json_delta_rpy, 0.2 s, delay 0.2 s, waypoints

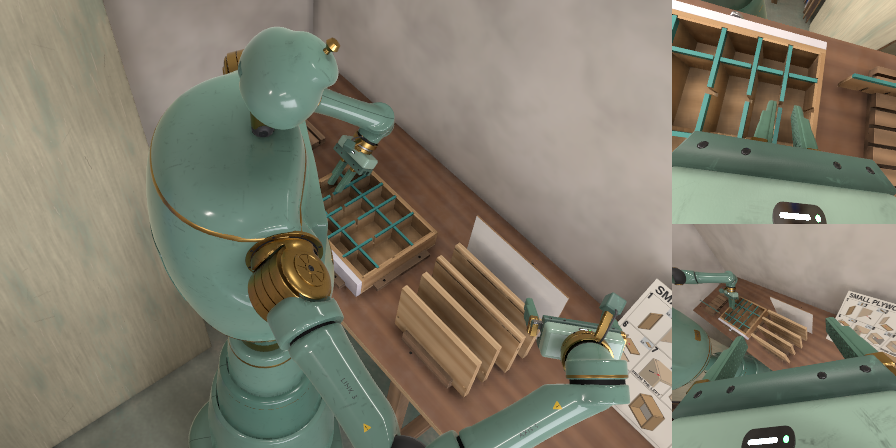R 458 -334 570, 28 79 -55, 94 -34 -1, 110. L 237 385 84, -55 -27 -79, -45 89 1, 22. Base. Camera -49 -840 1566, 14 59 -80, 98 -18 4

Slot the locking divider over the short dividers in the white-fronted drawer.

{"right": {"position": {"x": -0.1, "y": -0.4, "z": -0.9}, "rotation": {"roll": 0.0, "pitch": -0.1, "yaw": 0.0}}, "left": {"position": {"x": -30.7, "y": 29.6, "z": 21.5}, "rotation": {"roll": -0.1, "pitch": 0.7, "yaw": -11.2}}, "base": {"forward": -0.1, "left": 0.0, "turn_left": 0.0}}
